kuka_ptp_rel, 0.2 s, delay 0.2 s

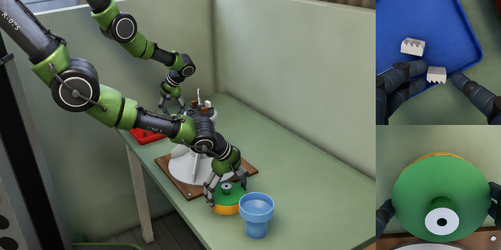R joints -19 21 41 21 -24 151, 570 -36 44, 0 0 -100, -85 -53 0, 100, tips 0 -57 145, 12 60 147, -12 60 147. L joints 43 23 35 -28 -87 -39, 339 534 29, 0 0 -100, -100 8 0, 28, tips 0 23 145, 12 -22 147, -12 -22 146. Torso joints 758. Base. Camera 580 -921 759, -11 87 -47, 99 8 -8

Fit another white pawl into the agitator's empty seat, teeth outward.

R: GRIP(84.6)
L: PTP_REL {A1 0.00, A2 -0.03, A3 0.06, A4 0.00, A5 -0.02, A6 -0.01}
L: GRIP(19.1)
L: SET_thumb({thumb_x 0.0, thumb_y -2.6, thumb_z 0.0})
L: SET_index({index_x 0.0, index_y 2.4, index_z 0.0})
L: SET_middle({middle_x 0.0, middle_y 2.9, middle_z 0.1})
